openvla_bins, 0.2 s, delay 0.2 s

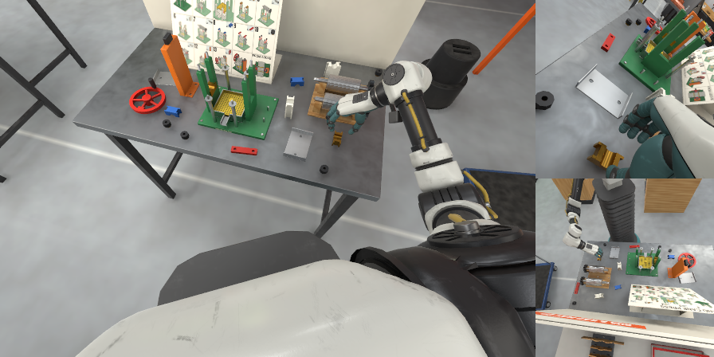R 236 -158 720, 0 46 89, -96 -24 12, 44, tips 15 17 125, 21 76 125, 5 77 125, -12 77 122, -27 79 109. Base. Camera 638, 0 -46 -89

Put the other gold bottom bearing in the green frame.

128 136 143 128 128 128 118 128 128 128 128 128 128 128 128 128 128 128 128 128 128 128 128 128 128
